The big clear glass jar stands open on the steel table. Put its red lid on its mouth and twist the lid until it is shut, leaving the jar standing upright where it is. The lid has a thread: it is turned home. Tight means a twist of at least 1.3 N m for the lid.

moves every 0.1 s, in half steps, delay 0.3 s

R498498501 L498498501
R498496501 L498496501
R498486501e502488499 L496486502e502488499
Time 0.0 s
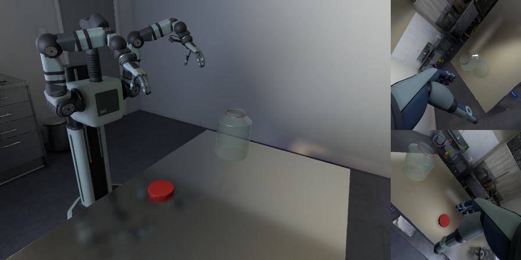C524 R442564496499600500585501447081t513490603i518589604m503590605r489590602e358522492 L497547577500600500416500554081t513510603i518411604m503411605r489410602e418519592

R496472502e501472497 L496472500e501472497
R496460500e501462497 L496460500e501460497
R496452500e501458502 L496450500e504458505
R498446501e502456506 L498444501e507458510
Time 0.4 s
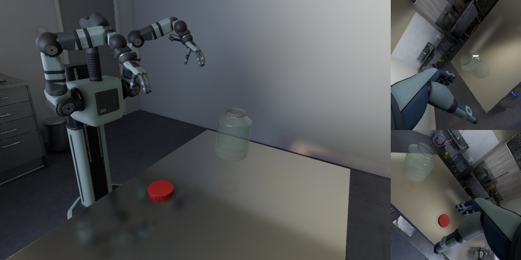C524 R442561496499600500585501447081t513490603i518589604m503590605r489590602e358519492 L497544577500600500416500554081t513510603i518411604m503411605r489410602e418516592

R498450501e502458504 L498452501e504458505
R498458501e502460499 L498458501e502460499
R497460499e502460499 L498458501e502460499
R497458499e502460499 L497458499e502460499
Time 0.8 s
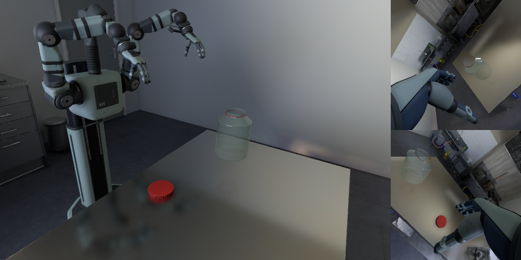C524 R442550496499600500585501447081t513490603i518589604m503590605r489590602e358509493 L497533577500600500416500554081t513510603i518411604m503411605r489410602e418507593

R496458502e502460499 L496458500e502460499
R496460502e502460499 L496458502e501460497
R498458501e502458499 L496458502e502460499
R498458501e502460499 L498458501e504460498
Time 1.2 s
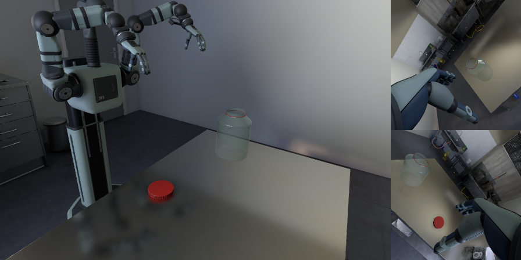C524 R442540496499600500585501447081t513490603i518589604m503590605r489590602e358500493 L497523577500600500416500554081t513510603i518411604m503411605r489410602e418498593

R498458501e502460499 L497458499e504460498
R496458500e502460499 L498458501e502460499
R496462500e501460497 L496464502e500460496
R496474502e503464492 L496474502e497464488
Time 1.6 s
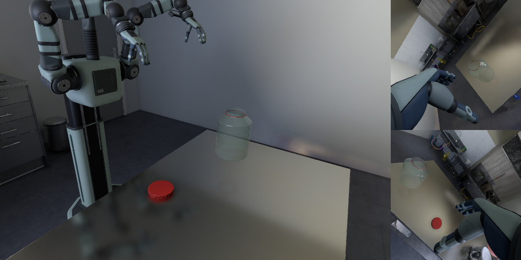C524 R442532496499600500585501447081t513490603i518589604m503590605r489590602e358491493 L497515577500600500416500554081t513510603i518411604m503411605r489410602e418489593

R498488501 L496486500e500480489
hold
hold
hold
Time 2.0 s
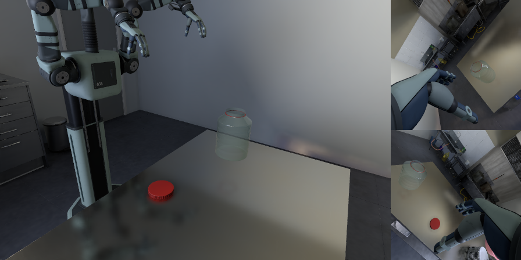C524 R442527496499600500585501447081t513490603i518589604m503590605r489590602e358484492 L497510578500600500416500554081t513510603i518411604m503411605r489410602e418482592

hold
hold
Rt500498500i500503499m500501500
Rt500492496i500510495m500506497r500503499
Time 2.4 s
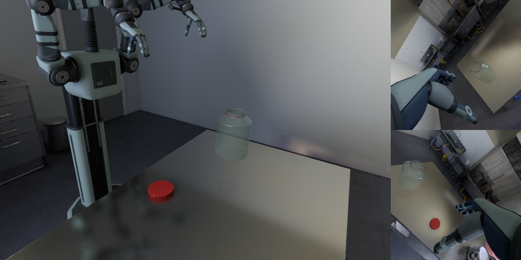C524 R443527496499600500585501447081t513490603i518589604m503590605r489590602e358484492 L497510577500600500416500554081t513510603i518411604m503411605r489410602e418482592

Rt499486492i500513492m500513492r500509495
Rt499484489i500517488m500515490r500516489
Rt500487489i500514489m500514489r500517488
Ri500510491m500510492
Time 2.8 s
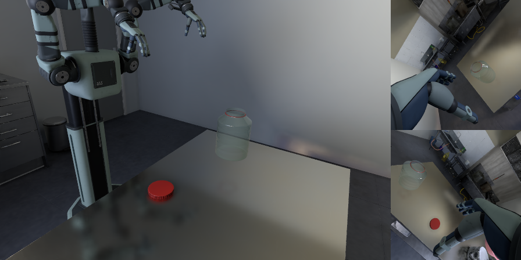C524 R442527496499600500585501447081t512482600i518596601m503596602r489593601e358484492 L497510577500600500416500554081t513510603i518411604m503411605r489410602e418482592

Ri500506493r500506495
Ri500502497
hold
Lt500502500i500497499m500499500
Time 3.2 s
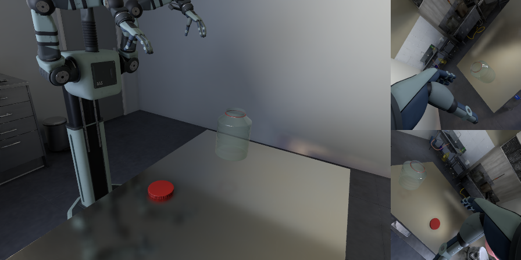C524 R442527496499600500585501447081t512470589i518610591m503610591r489610589e358484492 L497510577500600500416500554081t513510603i518411604m503411605r489410602e418482592

Lt500508496i500491495m500494497r500497499
Lt499514492i500486492m500490494r500492496
Lt498516489i500483488m500483489r500484490
Lt500513489i500486489m500488491r500483488
Li500490492m500491493
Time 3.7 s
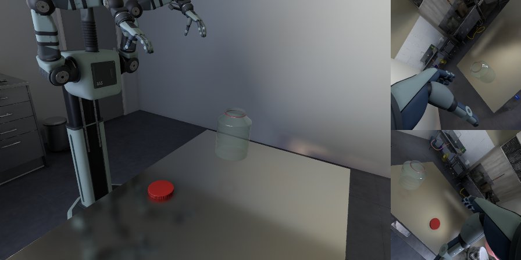C524 R442527496499600500585501447081t512469589i518610590m503611591r489611588e358484492 L497510577500600500416500554081t512518600i518405602m503405603r489407601e418482592

Li500494494m500494495r500494494
Li500498497m500496497
R497500499 L497500499
R501518491 L506518489500498500500e499502487
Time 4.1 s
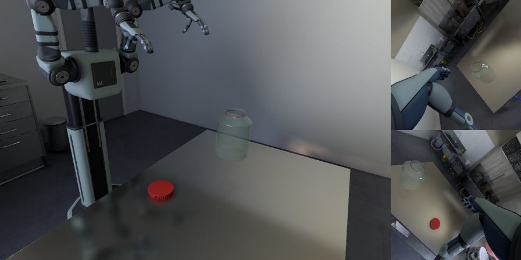C524 R442527496499600500585501447081t512469589i518610590m503611591r489611588e358484492 L497510577500600500416500554081t512530589i518390591m503391593r489390589e418482592

R507544480 L516542471500496500500e498508470
R515572463500498500500 L529568451500494500500
R521594452 L539588438500492500500
R524606449 L543598432500490500500
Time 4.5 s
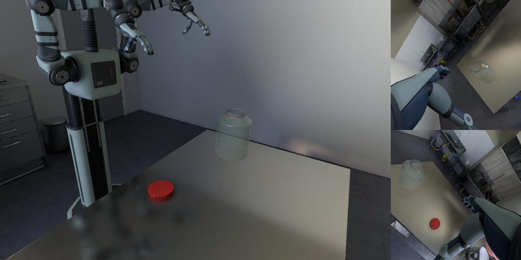C524 R443531495499600500585501447081t512469589i518610590m503611591r489611588e359486489 L499514575500600500415500553081t512531589i518390590m503389591r489389588e417482589

R523606451499498498500 L542600434501490497500
R522604454499496498500 L541600437501490497500e522532454
R521602456 L539598438499490498500e527522477
R521604456500498500500 L541598437500490500500e537524484
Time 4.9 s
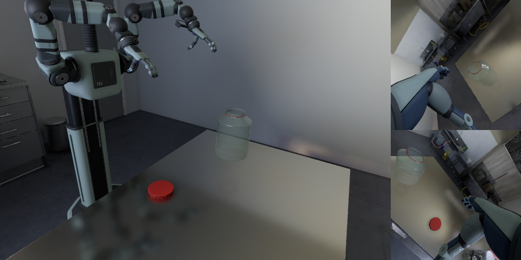C524 R449553484499600500585501448081t512469589i518610590m503611591r489611588e364493478 L509535560500600500412500547081t512531589i518390590m503389591r489389588e422490574

R523604453500498500500 L542600436500490500500e547530487
R525606450499498498500 L544600434499490498500e554536488
R523606453499498498500 L544598434499490498500e558550478
R523604453499498498500 L544598434499490498500
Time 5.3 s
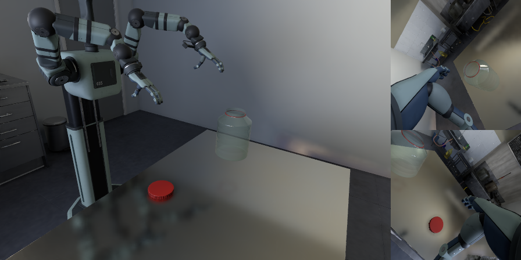C524 R454576473499600500587501450081t512469589i518610590m503611591r489611588e371504469 L518557546499600501409499540081t512531589i518390590m503389591r489389588e429495570

R523604451500498500500e531572471 L541598437499492498500
R521604452500496500500 L533578449
R521604452 L523552466
R523600453499498498500 L509524485
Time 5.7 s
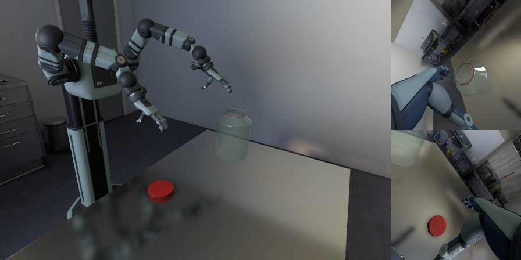C524 R460600463499600500587501451081t512469589i518610590m503611591r489611588e378518462 L528579532499600501406499534081t512531589i518390590m503389591r489389588e441508564

R523600453 L499506498
R525600450499498498500
R526600448
R521580456
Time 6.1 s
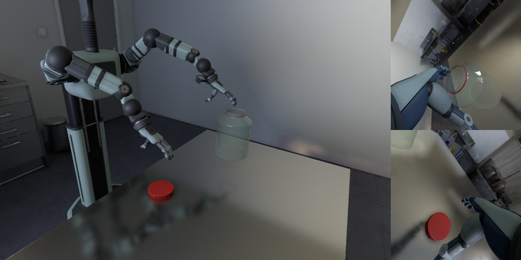C524 R465623452499600500588501453081t512469589i518610590m503611591r489611588e385533460 L531587527500600500406500534081t512531589i518390590m503389591r489389588e445515562

R514554472
R506524489
R500506500
hold
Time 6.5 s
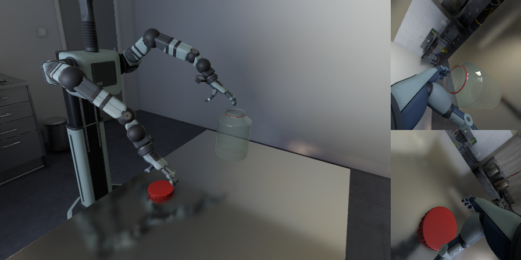C524 R470641442499600500589501454081t512469589i518610590m503611591r489611588e392549462 L531587526500600500406500534081t512531589i518390590m503389591r489389588e445515562

hold
hold
hold
hold
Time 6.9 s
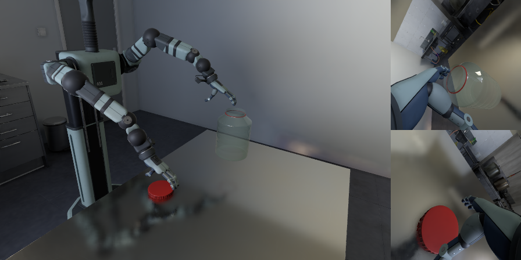C524 R470642442500600500589500454081t512469589i518610590m503611591r489611588e392550462 L531586527500600500406500534081t512531589i518390590m503389591r489389588e445515562

R497496503
hold
L497498503
hold
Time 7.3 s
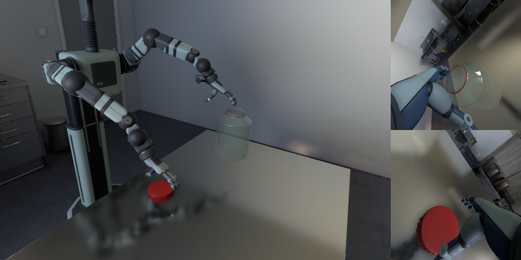C524 R470642442500600500589500454081t512469589i518610590m503611591r489611588e392550462 L531587527500600500406500534081t512531589i518390590m503389591r489389588e445515562

hold
R499508503498500496500t501502503i500497502m500497502r500497502 L497512503498498501500
R498520505497500493500t501504505i500495504m500495504r500495504 L497528503
R496528506498500494500m500495504 L493540505500498500500
R498528505t500503503i500496503m500496504r500496504 L491540504
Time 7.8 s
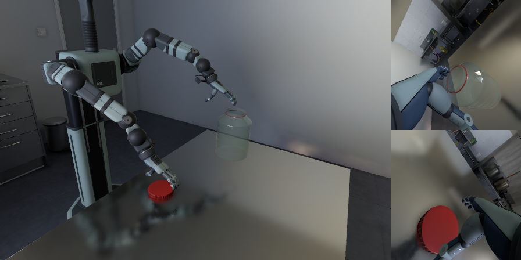C524 R470642442501600499589499454081t512469589i518609590m503610591r489610588e392550462 L531587527500600500406500533081t512531589i518390590m503389591r489389588e445515562

R499522503i500496503m500495503r500496504 L485538506
R499516503t500502501i500496503m500495504r500495504 L482530508
R499510503t500502501i500497503m500495504r500494504 L476516510e497496499
R497506503t500503502i500496503m500496503r500494504 L472506512e495486504
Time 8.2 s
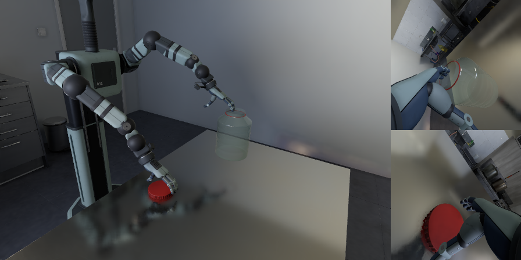C524 R470648443503600499589496454081t513474594i518604595m503604596r489605593e392555463 L530596528500600500405500532081t512531589i518390590m503389591r489389588e445518560

R496502502t500504502i500496503m500495503r500494504 L471500513e494482507
Rt500504502i500494503m500495503r500494503 L466502512e493480509
R498498501t500504502i500495503m500495503r500494503e498512501 L455500517e489472515
Rt500504503i500495503m500495503r500494503 L444500522i500502502e484466520
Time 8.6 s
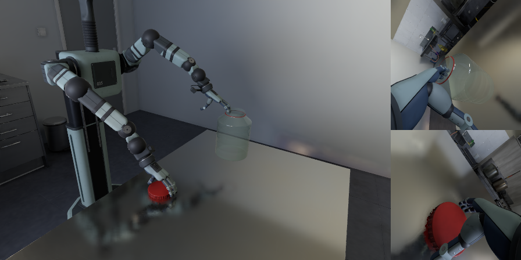C524 R470650443503600499589496454081t513477596i517599598m503598600r490597598e393556463 L525599529500600500405500532081t512531589i517388588m503389591r489389588e443514561

Rt500504502m500495502r500495502 L436500523i500503502e484462524
R497498503t499500500i500501499m500495502r500495501 L434500524e488462527
Rt499502501i500498501m500499500r500498500 L434500524i501503502r500501501e492466532
Rt499508503i500494502m500498500 L436500523e486470523
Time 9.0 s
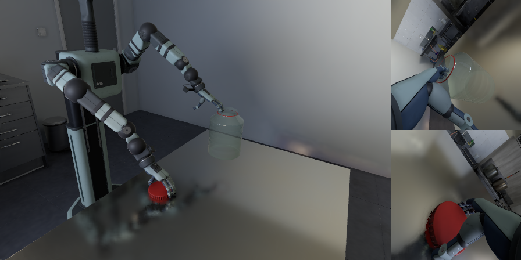C524 R470650442503600498589496454081t513481599i517594601m503593604r489590602e392557463 L514599533500600500405500532081t512531589i517389589m503389591r490389587e439506565

Rt500515505i500491503m500496500r500498501 L438500522e477476512
Rt500515505i500491503m500494501r500496501 L442500522e481480512
Ri499490503 L452500516e493484520
Rt499512503 L468498511r499501501
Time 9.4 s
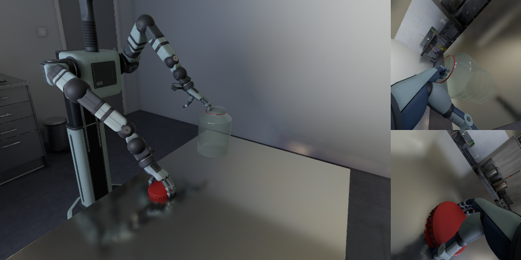C524 R470650443503600498589496454081t513484600i518594601m503593603r489590602e392557463 L500599538500600500405501532081t512531589i518390590m503389591r490389587e434498570

Rt498512503r501495501 L490490507
Rm501493501 L504478500r499500501
L508456499i500499500
L499440503r500499500
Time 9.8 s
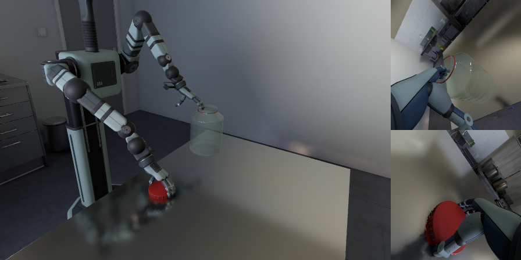C524 R470650443503600499589497454081t514484601i518594601m503593603r489590602e392557463 L493598540500600500405500532081t512531589i518391590m503389591r489389588e432495573

L483436507
Rt497511502 L473442509i500500499
L480466509
L493488503
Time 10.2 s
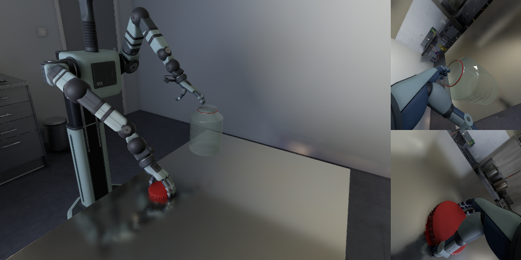C524 R470650443503600499589497454081t514484601i518594601m503593603r489590602e392557463 L493587540500600500405500532081t512531589i518390590m503389591r489389588e426489578

hold
Rt497509502i500488504m501492502r502494502
R499496503
R497476503
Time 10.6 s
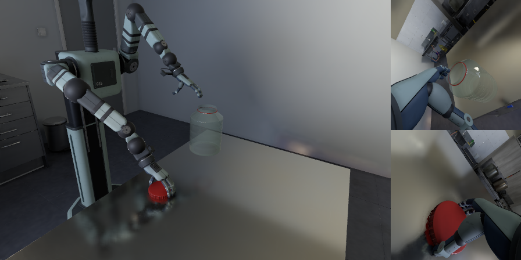C524 R470650443503600499589497454081t514485601i518595601m503593603r489590601e392557463 L490583541500600500405500532081t512531589i518390589m503389591r489389588e423487580

R500458511 L497498503
R508454540
R515466572501502502500
R521480591
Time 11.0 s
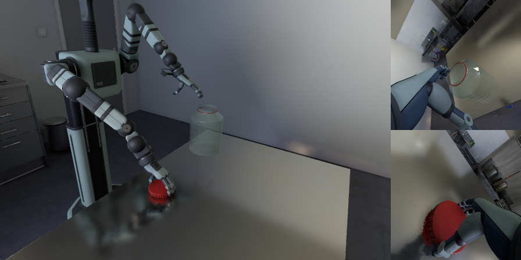C524 R471646444503600499589496454081t514485601i518594601m504593604r490590602e392554462 L490583541500600500405500532081t512531589i518390589m503389591r489389588e423487580

R524492596501502502500t496509502i498489503r501495501
R524498596502502504500
R523500595
R519510592
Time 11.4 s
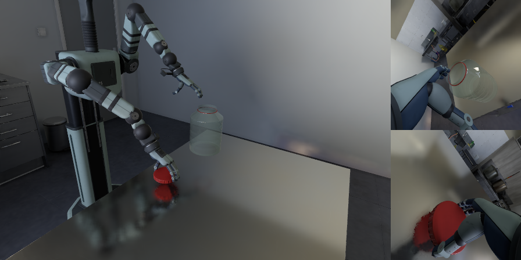C524 R475642461502600499588497453081t513485601i518594601m504593604r490590602e397549467 L490583541500600500405500532081t512531589i518390589m503389591r489389588e423487580

R518522584501500502500e535530546
R510530550t498508502
R501534517
R498526501
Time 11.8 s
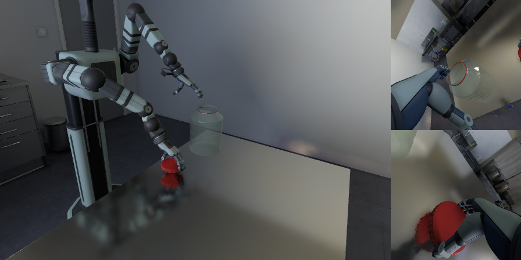C524 R479644481501600500588499452081t513484601i518594601m504593604r490590602e405551477 L490583541500600500405500532081t512531589i518390589m503389591r489389588e422487580

R497516499
R498506501
hold
hold
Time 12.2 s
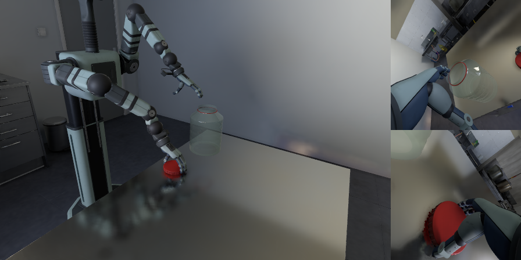C524 R480650483500600500588500452081t513484600i518594601m504593604r490590602e406556479 L490583541500600500405500532081t512531589i518390589m503389591r489389588e422487580

hold
Rt498506502i499492503m500494501r501496501
R498500501t500502500i500497501m500498500r500499500
R498496501t500500499i500501500m500501500r500501500
R496492502
R498478501t500499499i500501499m500501499r500501500
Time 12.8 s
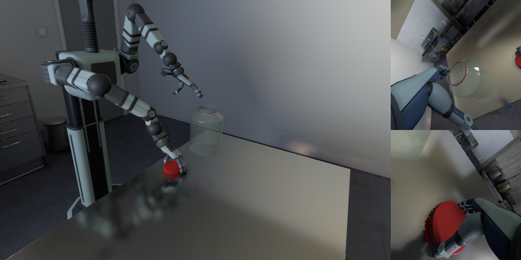C524 R480650483501600500588499452081t513483600i518594601m503593604r490590602e406556479 L490583541500600500405500532081t512531589i518390589m503389591r489389588e422487580

R498464501m500501499r500501499
R497450499t497497499i500503498m500503498r500503498
R495438498t501493496i500507494m500508494r500508495 L497498497
R485422485t500491494i500510492m500510492r501511493 L494492475500508500500
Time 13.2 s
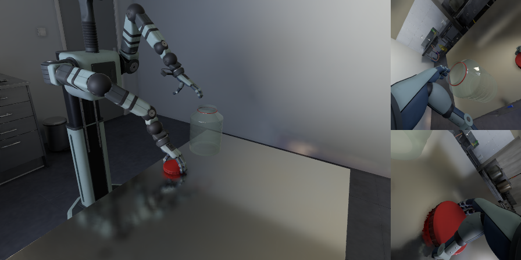C524 R480647483500600500588500452081t513482599i518596601m503595603r489592602e406553479 L490583541500600500405500532081t512531589i518390589m503389591r489389588e422487581

R470412471t498491493i500511491m500511491r501512492e464440461 L487488445500518500500
R453418451t500493493m500509493r500512491 L480498417500526500500e518512475
R442430436 L475518400500532500500e538526471
R437440429 L477550401500536500500
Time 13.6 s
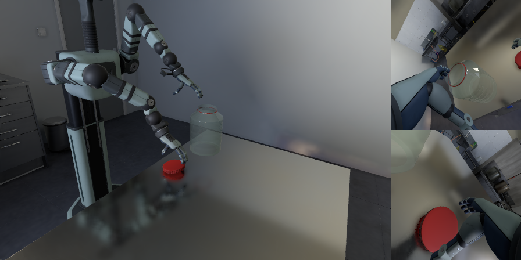C524 R478633481500600500588500452081t513474594i518604594m503603596r490601596e401541473 L490582537500600500407500536081t512531589i518390589m503389591r489389588e422488579

R435442430 L481578415498536501500
R436442432 L482594427497536499500e557566450
R436442432 L483598435497536499500e565576459
R434442432 L485600439499536498500e561584459
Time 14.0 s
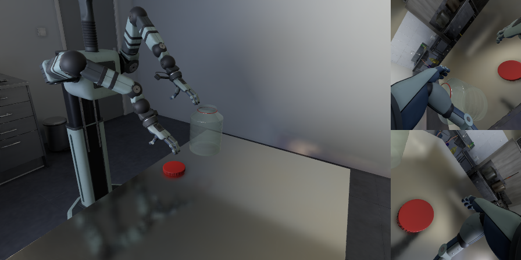C524 R466618466501600500588499452081t513469589i518609589m503610591r490611588e385530461 L485589517500600501419499558081t512531589i518390589m503389591r489389588e431496570

R438444435 L485600439500536500500e555594461
R452458449 L483600435498536501500e551602465
R469472468 L486600436497536499500e539608464
R486484487 L486598436499532498500e532616467
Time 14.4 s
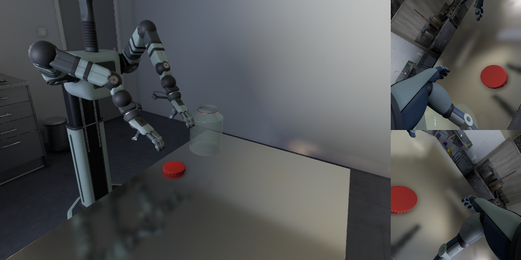C524 R452605451501600500588500452081t513469589i518610589m503610591r489611588e367524454 L482611502500600501437500578081t512531589i518390589m503389591r489389588e443513562

L487594438500526500500e519620472
L489574455498514501500
L491546469
L494518485
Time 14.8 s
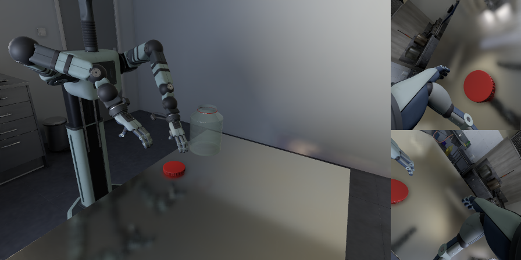C524 R446601444500600500588500452081t513469589i518610589m503610591r489611588e361523452 L479633487500600501459499591081t512531589i518390589m503389591r489389588e450537555

R497498503
L500498504
hold
hold
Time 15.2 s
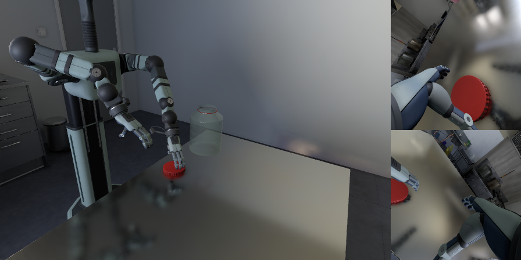C524 R447601444500600500588500452081t513469589i518610589m503610591r489611588e361523452 L478642480500600500462500593081t512531589i518390589m503389591r489389588e449545552

hold
hold
L500496504
hold
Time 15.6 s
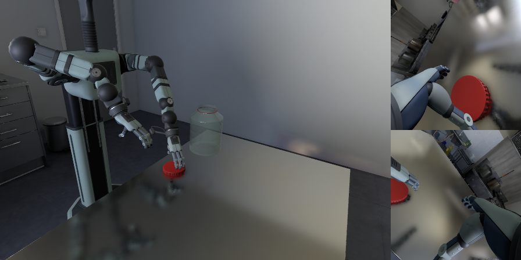C524 R447601444500600500588500452081t513469589i518610589m503610591r489611588e361523452 L478642480500600500462500593081t512531589i518390589m503389591r489389588e449545552

L502498504
hold
hold
L498508501497500497500t500497503i499503503m500504503r500506504
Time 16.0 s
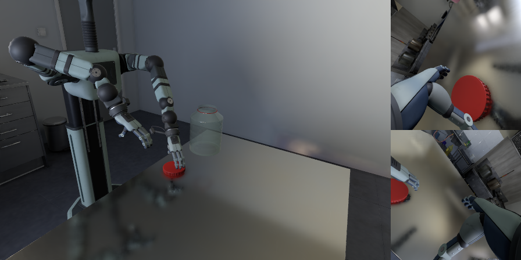C524 R447601444500600500588500452081t513469589i518610589m503610591r489611588e361523452 L478641481500600500462500593081t512531589i518390589m503389591r489389588e449545552

L499518498494500496500t500496505i499505504m500505504r500507505
L499524498m500505504r500507505
L500526500497500499500t500497503i500504504m500505504r500506504
L499522503i500503503m500505504r500505504
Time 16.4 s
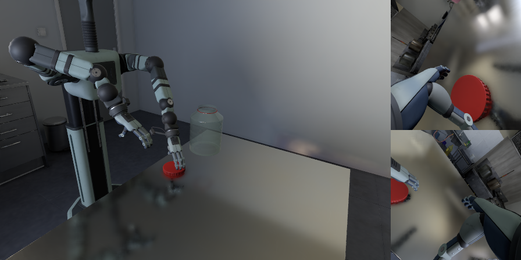C524 R447601444500600500588500452081t513469589i518610589m503610591r489611588e361523452 L478644480501600497462503593081t512528592i517394592m503393594r489394592e449547552

L499516503t500498501i500504503m500505504r500505504
L499508503t500497502i500506504m500505504r500505503
L499504503t500497502m500506503r500506504
L499502503t500496502i500505503m500506503r500506503
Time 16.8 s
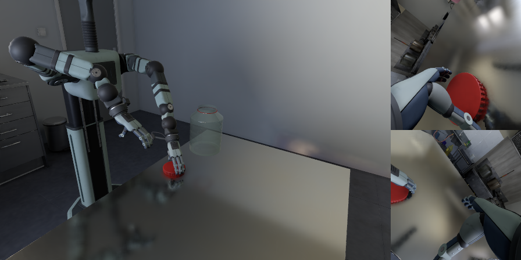C524 R447601444500600500588500452081t513469589i518610589m503610591r489611588e361523452 L478649480501600497462504592081t512525594i517397596m503398598r489400596e449552552

Lt500496502i500505503m500506503r500506503
Lt500496503i500504503r500506502
Lt500496503i500504503m500504503r500505502
Lt500498501i500505503m500505502r500504501
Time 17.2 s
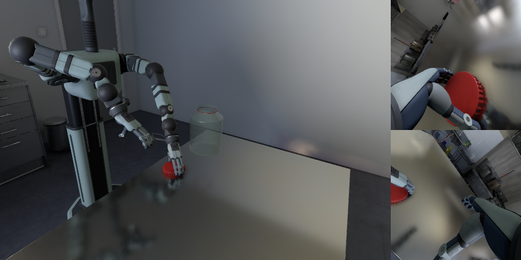C524 R447601444500600500588500452081t513469589i518610589m503610591r489611588e361523452 L478650479501600497462504592081t512520598i517404600m503406603r489408601e449554552

Lt500501499i500504502m500501500r500502501
Lt500494502i500506502m500501500
Lt500487505i500509503m500502500r501502501
Lt500482506i500510503m500505501
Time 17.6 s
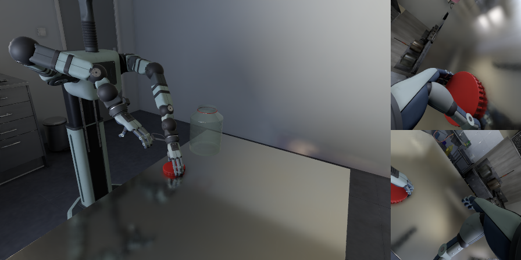C524 R447601444500600500588500452081t513469589i518610589m503610591r489611588e361523452 L478650479501600496462504592081t513520598i517407603m503408604r489410602e449553552

Lt499485504i500511503r501503501
L499496503
L502474506t498487503m500507501r500504501
L507444512499496498500i499512504r500505501
L516414522500478500500
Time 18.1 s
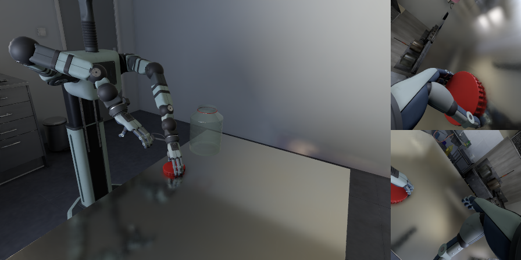C524 R447601444500600500588500452081t513469589i518610589m503610591r489611588e361523452 L478649480501600497462504593081t514516601i518406602m503407604r489409602e449553552

L519396529501456502500e505410522
L520388531500444500500t497489503i499513504m501508501r501505501e497412523
L520390533500438500500
L523392534501436502500
